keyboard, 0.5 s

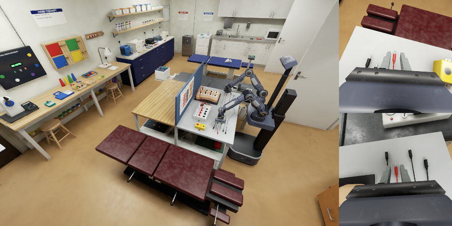R 911 1207 1936, 30 74 60, 89 1 -46, 26. L 555 1207 1131, -19 74 -64, -96 -2 26, 26. Base. Camera 1270, -1 64 77, 100 2 0

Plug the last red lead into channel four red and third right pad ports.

R> d2 f8 i2 q1 l2 L> d1 f8 s3 k2 e1
